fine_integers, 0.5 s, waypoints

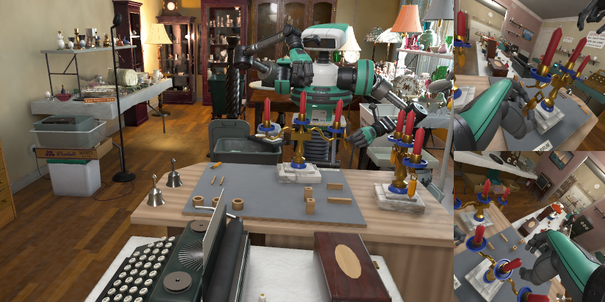R 530 -83 421, 5 3 -100, 90 42 6, 40, tips 15 20 124, 24 74 125, 6 74 125, -10 40 66, -21 39 60. L 452 100 170, 5 -88 -47, -97 7 -22, 8, tips 18 -30 107, 18 -62 108, 6 -44 67, -10 -41 60, -21 -40 54. Base. Camera 1972 -55 609, -92 -22 -32, -23 97 0
52951,-8313,42075,16685,26267,792,3971,1517,1951,12410,2375,7395,12507,623,7449,12503,-1001,4045,6565,-2137,3909,5974,45194,10026,16960,14350,-17580,11031,773,1753,-3029,10679,1812,-6182,10788,624,-4421,6672,-997,-4134,5961,-2115,-4013,5402,0,0,0

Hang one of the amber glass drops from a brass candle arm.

52941,-8319,42079,16685,26270,790,3961,1530,1960,12412,2375,7384,12507,620,7456,12500,-1008,4054,6553,-2114,3911,5983,49623,11264,16166,14991,-13624,12093,457,1744,-3189,10583,1830,-5839,10631,622,-4422,6663,-1009,-4147,5944,-2080,-3971,5449,-6,-2,-2
